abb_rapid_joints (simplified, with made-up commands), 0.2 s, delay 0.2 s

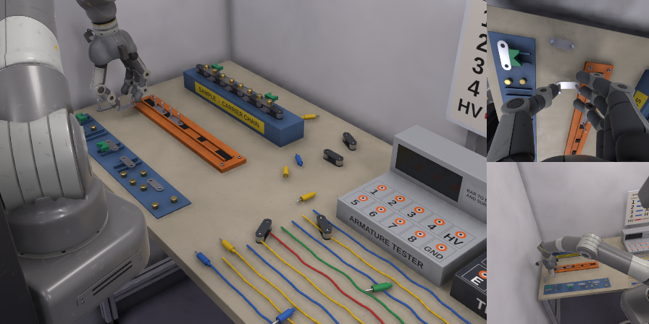R joints -55 58 -22 65 -1 65 26, 597 476 867, 10 -2 -99, 98 -16 10, 39, tips 0 -29 175, 30 23 177, 0 33 179, -30 23 177. Torso joints 749. Camera -289 -621 1557, 65 52 -55, 61 -79 -3
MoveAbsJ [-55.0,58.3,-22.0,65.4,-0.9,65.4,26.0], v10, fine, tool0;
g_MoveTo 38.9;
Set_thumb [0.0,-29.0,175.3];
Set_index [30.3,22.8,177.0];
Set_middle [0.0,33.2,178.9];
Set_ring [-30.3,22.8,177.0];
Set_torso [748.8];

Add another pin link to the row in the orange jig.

MoveAbsJ [-44.8,47.0,-12.7,80.2,-4.6,56.3,-6.9], v300, fine, tool0;
g_MoveTo 24.3;
Set_thumb [0.0,-21.0,173.3];
Set_index [30.3,22.1,176.2];
Set_middle [0.0,20.2,175.9];
Set_ring [-30.3,22.0,176.2];
